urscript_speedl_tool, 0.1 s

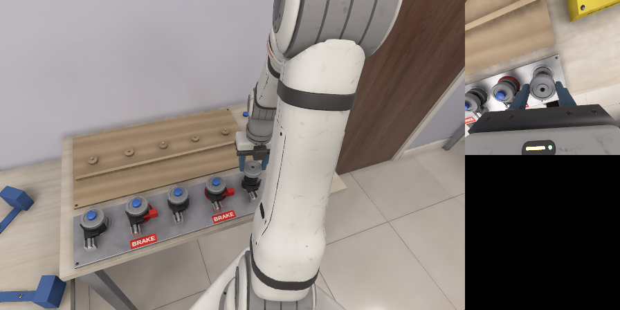R 99 621 491, 0 100 -1, 99 0 13, 54. Base. Camera 1594, 5 76 65, 100 -6 0

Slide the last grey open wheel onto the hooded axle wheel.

speedl(in_tool([0.001, 0.000, 0.032, 0.00, 0.00, 0.00]), a=5)
rq_move(153)
set_base([0.000, 0.000, 0.00])
